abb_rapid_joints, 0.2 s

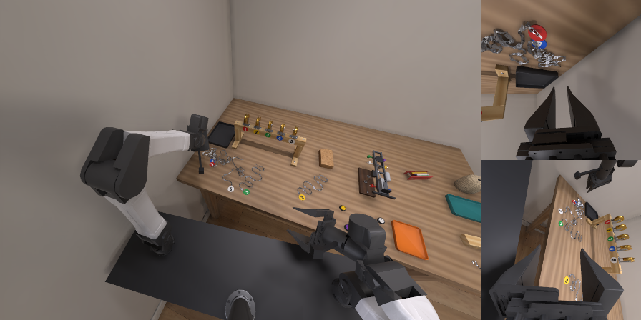R joints 20 -65 168 25 60 113, 210 -119 960, 47 70 -54, 80 -7 60, 75. L joints 5 11 120 6 110 20, 487 309 898, 66 29 -69, -40 92 0, 22. Camera 26 16 1497, 58 13 -81, 22 -98 0
T_ROB_R: MoveAbsJ [19.6,-64.5,168.5,24.6,60.2,112.8], vmax, fine, tool0;
T_ROB_R: g_MoveTo 75.0;
T_ROB_L: MoveAbsJ [4.6,10.8,120.5,6.1,109.9,20.1], vmax, fine, tool0;
T_ROB_L: g_MoveTo 22.1;

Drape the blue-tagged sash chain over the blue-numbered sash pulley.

T_ROB_L: MoveAbsJ [4.1,11.4,120.1,6.4,111.5,22.1], vmax, fine, tool0;
